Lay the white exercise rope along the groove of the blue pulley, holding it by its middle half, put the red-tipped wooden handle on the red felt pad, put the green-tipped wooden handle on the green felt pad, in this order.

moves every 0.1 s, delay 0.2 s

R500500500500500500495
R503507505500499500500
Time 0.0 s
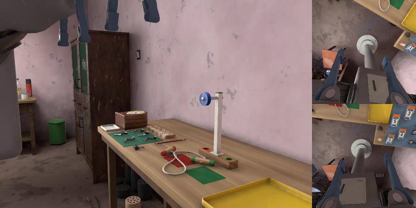C508 R487478378500600500570500429124e533439313 L440482424500600500570500429124e385446481

R507518513501498499486
R513532524502496499500
R518543533503494499477
R521550539503493499500
R523553541503493499491
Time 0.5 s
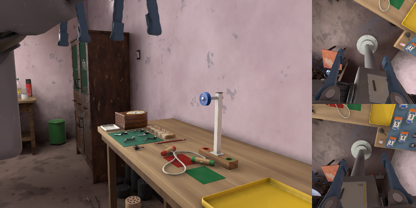C508 R489485383501600501572501431104e534442316 L440482424500600500570500429124e385446481

R523555541504493498500
R523555541504493498492
R523555542504493498500
R523555542504493498491
R523555542504493497500e504535523
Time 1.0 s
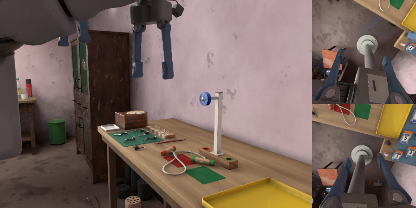C508 R498507401502600505579502438084e538454324 L440482424500600500570500429124e385446480

R523555542504492497491
R523555542504492497500
R523555542504493497491
R524555542505493497500
R523555542505493497491
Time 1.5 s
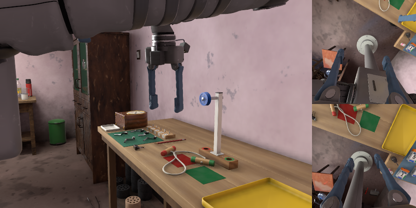C508 R508533420504599510586502448058e539470337 L440482424500600500570500429124e385446480

R523555542504493497500
R523554542504493497491
R523554542504493497500e489537526
R524554542504493497496e486538526
R521549537504494497500e486535524
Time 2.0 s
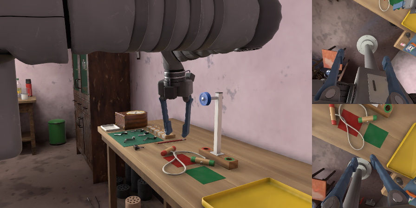C508 R517556438506599515591501458040e535484348 L440482424500600500570500429124e385446480

R518540531503495497500
R512526521
R507514511502498498500
hold
hold
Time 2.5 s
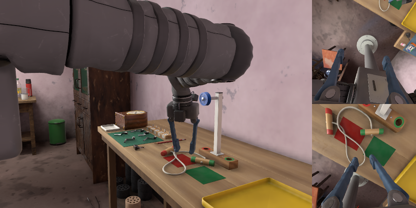C508 R524571450507598518593500464036e530495356 L440482424500600500570500429124e385446480

hold
R500502501500500500491
R501512501500502500500
R501524501500504501481
R502536501500506501500
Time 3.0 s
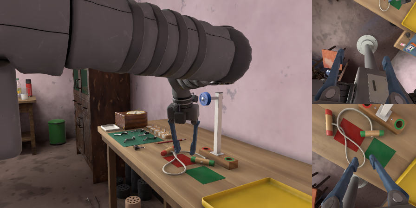C508 R524572450508598519593500464036e530495356 L440482424500600500570500429124e385446481

R502540502500506500500
R502536502
R501528502501503499500
R501516501501501500500
hold
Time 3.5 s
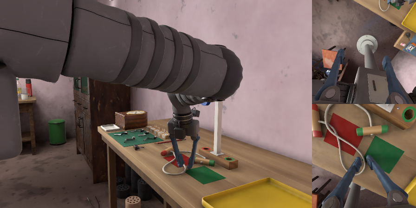C508 R525587451509598518591500458017e527504358 L440482424500600500570500429124e385446480

hold
R500502500500500500483
hold
hold
hold
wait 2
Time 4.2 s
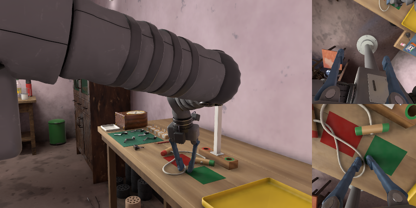C508 R525589451509598519590500457015e526505358 L440482424500600500570500429124e385446481

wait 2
R500495501501505499500
R500488501501510499500
R501480500502517498500
R501475500502521497500e502488501
R501472500502523497500e501487502
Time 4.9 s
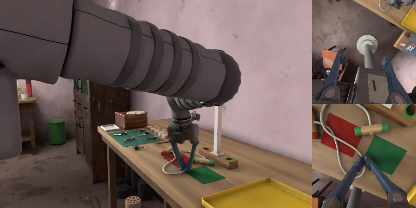C508 R525587451511598519587500451002e527503358 L440482424500600500570500429124e385446480

R502470501503524497500
R502470501503524497500
R502471501504524496500
R502471502504524496500
R502471502505524496500
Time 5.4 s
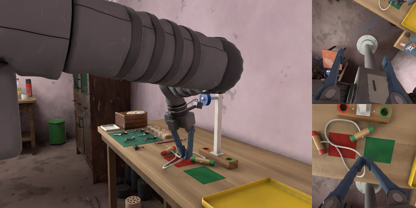C508 R525576451520596518568500427002e527498359 L440482424500600500570500429124e385446481

R502471503506524496500
R503471503506524496500
R502471504507524496500
R502471504507523496500
R503471505508523496500e494479509
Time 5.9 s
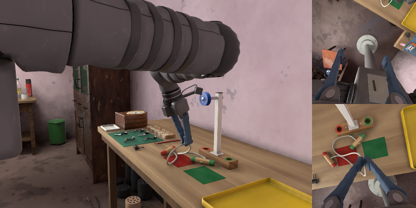C508 R526564452531593517539503408002e526491361 L440482424500600500570500429124e385446480

R503471504508523496500
R504470505509523496500
R503470505509522496500e491475509
R503471505510522495500e490475509
R503471505510522495500e489473509
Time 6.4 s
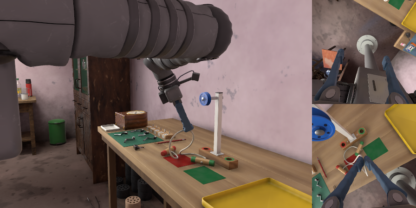C508 R527551454542590515506513401002e524483365 L440482424500600500570500429124e385446480

R503471505511522495500e488474508
R504470505512522495500
R503471505512521495500
R503471505512521495500e487477507
R503470505513520495500e486477507
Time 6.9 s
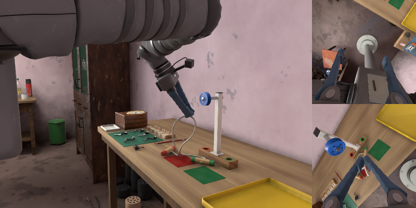C508 R529539456552584513476529407002e519473368 L440482424500600500570500429124e385446480

R503470505513520495500
R504472505514520495500
R506474506514520495500e486483507
R508477507515519495500e486485507
R511478508515519494500e487489508
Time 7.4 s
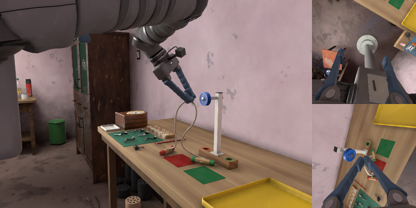C508 R530526459562578512451550428002e512463372 L440482424500600500570500429124e385446480

R517480511515518494500e487496509
R526482514515518494500e485498512
R531487517513515495500e486503512
R530493516511511496500
R521498511
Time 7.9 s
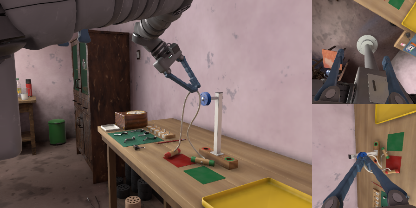C508 R537517463570571510439566456002e506461376 L440482424500600500570500429124e385446480

hold
R504500502
hold
hold
hold
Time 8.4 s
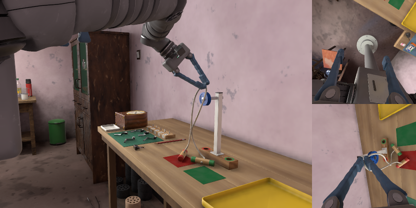C508 R544516467573568510438571466002e504463378 L440482424500600500570500429124e385446480

hold
hold
hold
hold
hold
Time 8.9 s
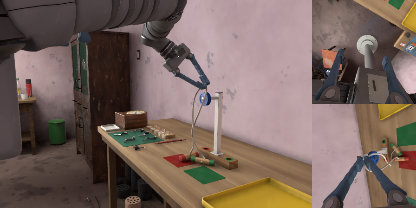C508 R544516467573568510438571466002e505463378 L440482424500600500570500429124e385446481

hold
hold
hold
hold
hold
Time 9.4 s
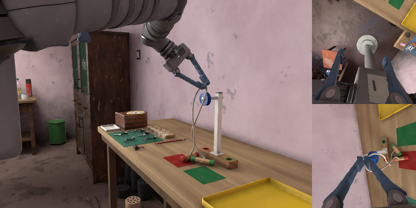C508 R544516467573568510438571466002e505463378 L440482424500600500570500429124e385446481

hold
hold
hold
hold
hold
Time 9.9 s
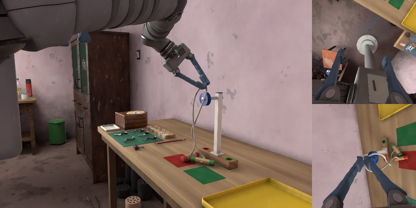C508 R544516467573568510438571466002e505463378 L440482424500600500570500429124e385446481

hold
hold
hold
hold
hold
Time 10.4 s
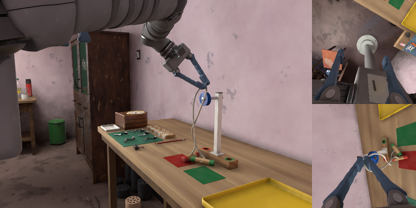C508 R544516467573568510438571466002e505463378 L440482424500600500570500429124e385446481

hold
hold
hold
hold
hold
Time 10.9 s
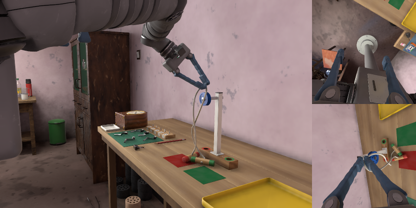C508 R544516467573568510438571466002e505463378 L440482424500600500570500429124e385446481

hold
hold
hold
hold
hold
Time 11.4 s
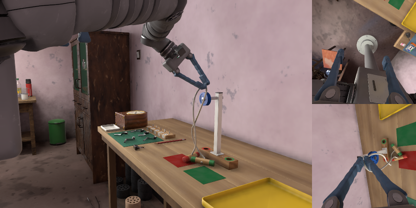C508 R544516467573568510438571466002e505463378 L440482424500600500570500429124e385446481

hold
hold
R501500499
R504500494
R508499490
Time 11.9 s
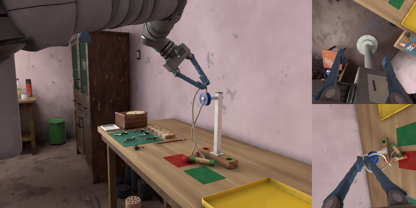C508 R544516467573568510438571466002e505463378 L440482424500600500570500429124e385446481

R512499490
R513500493500501501500
R509501497
R505501499
R502500500
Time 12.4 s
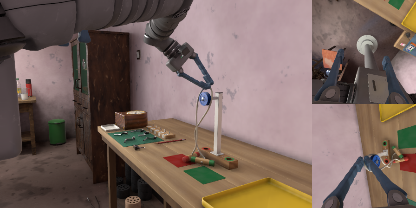C508 R547516464573568510438571466002e508462375 L440482424500600500570500429124e385446481

hold
hold
hold
hold
hold
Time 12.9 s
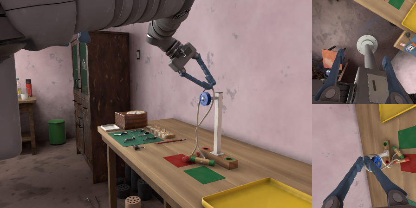C508 R549516464572568509438570466002e508462375 L440482424500600500570500429124e385446481

hold
hold
hold
hold
hold
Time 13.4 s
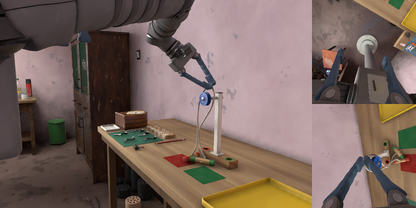C508 R549516464572568509438570466002e508462375 L440482424500600500570500429124e385446480

hold
hold
hold
R495500498
R490500496
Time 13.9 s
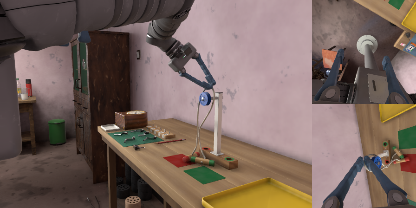C508 R549516464572568509438570466002e508462375 L440482424500600500570500429124e385446480

R488499499
R489500505
R490501511500500500500
R491502515
R491503517
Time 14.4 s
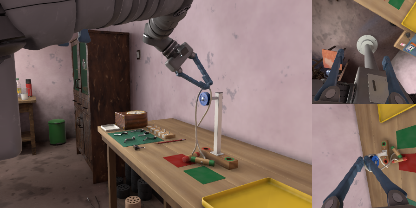C508 R545516464572568509438570466002e506462376 L440482424500600500570500429124e385446480

R492504519
R492506519
R492508519
R493509518
R494510516
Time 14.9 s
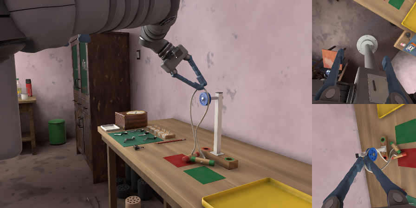C508 R541518471572569509437570466002e498467383 L440482424500600500570500429124e385446480

R496507511
hold
hold
hold
hold
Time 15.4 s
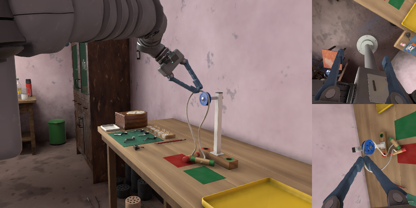C508 R539521476572568509438571466002e492471387 L440482424500600500570500429124e385446480

hold
hold
hold
hold
hold
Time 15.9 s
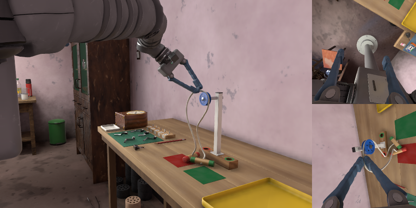C508 R539521476572568510438571466002e492471387 L440482424500600500570500429124e385446481

R499504501
R498507502
R498509503500499499500
R498508503
R498506502
hold
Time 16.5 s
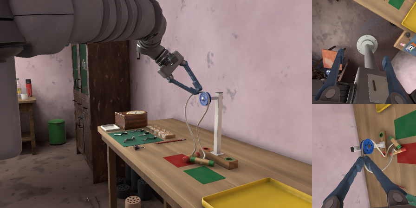C508 R539522477573568510438571466002e492472387 L440482424500600500570500429124e385446481

hold
hold
R500500500500500500540
R500500500500500500540
R500500500500500500540
R500500500500500500540
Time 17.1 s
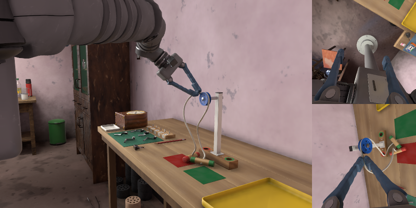C508 R538524477573568510439571466002e492473387 L440482424500600500570500429124e385446481

R500500500500500500527
hold
R499499499
R492496496
R484493491
